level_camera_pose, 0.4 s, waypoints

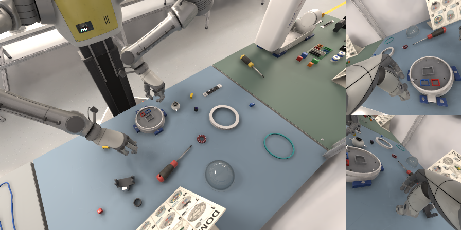R -221 666 315, 13 99 -1, 96 -13 -25, 44, tips 14 21 134, 25 81 135, 7 81 135, -11 44 71. L -115 638 555, -6 99 -10, -90 -1 43, 7, tips 17 -34 122, 19 -67 124, 7 -47 80, -11 -43 71. Base. Camera 705, -3 81 59, 100 4 0
R445666329513599499596487475044t500500500i500500500m500500500r500500500 L471659389494599490410499543007t500500500i500500500m500500500r500500500 B500500500

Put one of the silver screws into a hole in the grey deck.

Rt500499500m500499500 L471663384495599489410500543007r500500499
